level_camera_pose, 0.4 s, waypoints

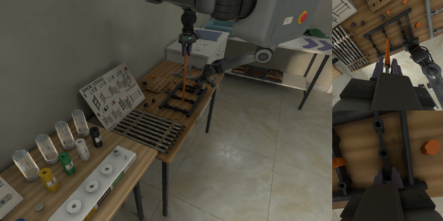R 239 841 1298, -28 95 14, 46 0 89, 25. L 130 500 1208, 0 100 0, 90 0 44, 24. Base. Camera 862, 0 62 78, 100 0 0
R560710575472595514546500589025 L532625552500600500590500544024 B500500500

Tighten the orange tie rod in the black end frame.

R560710574472595514546500589000 L532625552500600500589500545009
